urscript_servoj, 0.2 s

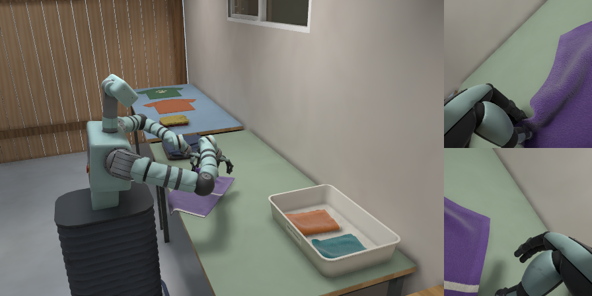R joints 71 35 -53 100 74 -100 86, 545 -28 126, -3 -2 -100, 96 26 -4, 54, tips 13 6 104, 18 73 105, 4 73 105. L joints 56 69 -65 118 59 -87 113, 498 265 38, 0 -1 -100, -96 -27 0, 0, tips 12 -25 104, 18 -38 104, 3 -38 105. Torso joints 226. Base. Camera -34 -1548 939, 33 86 -38, 93 -37 -3
servoj([1.2323, 0.6087, -0.9311, 1.7519, 1.2830, -1.7510, 1.5035]) # right
rq_move(85) # right
set_thumb([0.013, 0.006, 0.104]) # right
set_index([0.018, 0.073, 0.105]) # right
set_middle([0.004, 0.073, 0.105]) # right
servoj([0.9759, 1.2062, -1.1274, 2.0675, 1.0262, -1.5099, 1.9654]) # left
rq_move(255) # left
set_thumb([0.012, -0.025, 0.104]) # left
set_index([0.018, -0.038, 0.104]) # left
set_middle([0.003, -0.038, 0.105]) # left
set_torso([0.226])
set_base([0.000, 0.000, 0.0000])

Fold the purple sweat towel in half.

servoj([1.2299, 0.6124, -0.9294, 1.7551, 1.2831, -1.7491, 1.5022]) # right
rq_move(83) # right
servoj([0.9778, 1.2040, -1.1280, 2.0693, 1.0279, -1.5161, 1.9688]) # left
set_thumb([0.016, -0.056, 0.090]) # left
set_index([0.014, -0.020, 0.093]) # left
set_middle([0.004, -0.028, 0.099]) # left
set_base([0.001, 0.005, 0.0002])
